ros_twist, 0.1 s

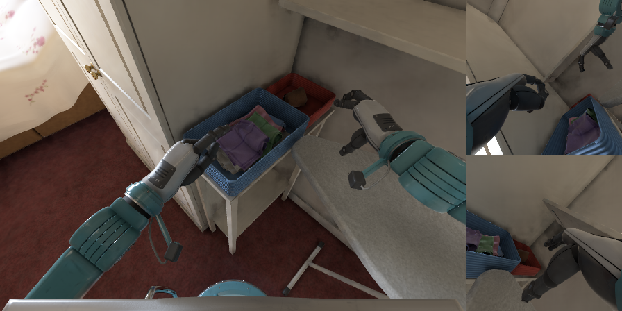R 472 -251 1002, 56 4 -83, 82 5 56, 96, tips 15 -12 123, 21 104 125, 4 106 125. L 392 47 1007, 67 -46 -58, -47 33 -82, 0, tips 32 -78 94, 29 -110 121, 5 -40 64. Base. Head 0 54. Camera 141 0 1352, 58 0 -81, 0 -100 0

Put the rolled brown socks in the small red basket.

right_twist: {linear: {x: 0.000, y: 0.000, z: 0.000}, angular: {x: 0.00, y: 0.00, z: 0.00}}
right_gripper: {position: 0.096}
right_thumb: {thumb_x: 0.000, thumb_y: 0.000, thumb_z: 0.000}
right_index: {index_x: 0.000, index_y: 0.000, index_z: 0.000}
right_middle: {middle_x: 0.000, middle_y: 0.000, middle_z: 0.000}
left_twist: {linear: {x: 0.000, y: 0.000, z: 0.000}, angular: {x: 0.00, y: 0.00, z: 0.00}}
left_gripper: {position: 0.000}
left_thumb: {thumb_x: 0.000, thumb_y: 0.000, thumb_z: 0.000}
left_index: {index_x: 0.000, index_y: 0.000, index_z: 0.000}
left_middle: {middle_x: 0.000, middle_y: 0.000, middle_z: 0.000}
cmd_vel: {linear: {x: -0.070, y: 0.000}, angular: {z: 0.00}}
head: {pan: 0.00, tilt: 0.00}
